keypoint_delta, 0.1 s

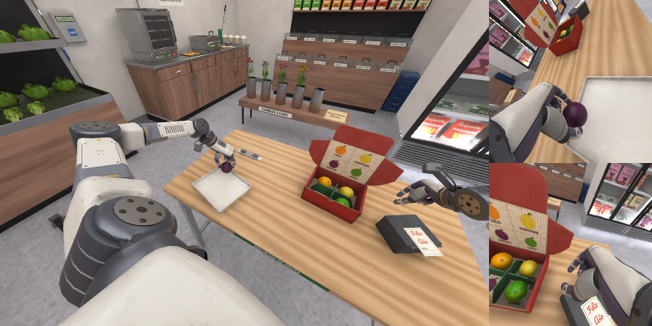R 529 462 332, -24 93 27, 72 -2 69, 14, tips 15 27 124, 15 67 125, 7 44 74, -10 40 66, -21 39 59. L -86 541 573, 0 100 0, -100 0 2, 34, tips 15 -13 124, 15 -79 125, 6 -45 62, -10 -42 56, -21 -41 51. Base. Head 43 42. Camera 631, 0 67 74, 100 0 0

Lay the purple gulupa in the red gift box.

R500500500504500504497501497t500500500i500500500m500500499r500501500l500500500 L551488485518500500487500500t501488499i501511499m500500500r500498499l500499500 B500500500
